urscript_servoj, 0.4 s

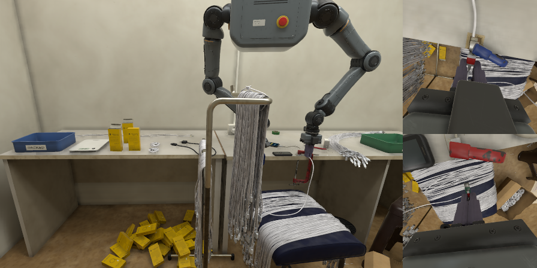R joints 31 54 -121 100 -6 -40 -83, 87 -301 37, 0 0 -100, 24 -97 0, 4. L joints 17 7 -117 77 -9 -71 139, 53 -11 12, 20 6 -98, 25 -97 0, 15. Torso joints 643. Base. Camera -1056 91 440, 95 19 -27, 20 -98 2
servoj([0.5370, 0.9498, -2.1152, 1.7535, -0.0990, -0.7039, -1.4470]) # right
rq_move(245) # right
servoj([0.3003, 0.1282, -2.0416, 1.3451, -0.1567, -1.2336, 2.4260]) # left
rq_move(215) # left
set_torso([0.643])
set_base([0.000, 0.000, 0.0000])

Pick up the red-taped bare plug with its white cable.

servoj([0.5415, 0.9497, -2.1115, 1.7534, -0.1057, -0.7028, -1.4445]) # right
rq_move(255) # right
servoj([0.3282, 0.1277, -2.0606, 1.3347, -0.1339, -1.2297, 2.4209]) # left
rq_move(255) # left
